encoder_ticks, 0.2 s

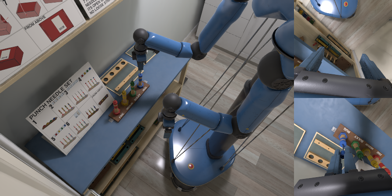R joints -1 10 103 0 -114 -9, 489 -206 201, 0 0 -100, -18 98 0, 13. L joints -11 -10 123 0 -113 11, 354 161 183, 0 0 -100, 0 100 0, 94. Torso joints 836. Base. Camera 472 628 1143, -2 -55 -84, -100 -1 3
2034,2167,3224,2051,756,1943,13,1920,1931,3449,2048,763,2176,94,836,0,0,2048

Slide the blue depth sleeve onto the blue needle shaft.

2033,2158,3203,2051,786,1944,0,1920,1932,3449,2048,763,2176,94,836,0,0,2048
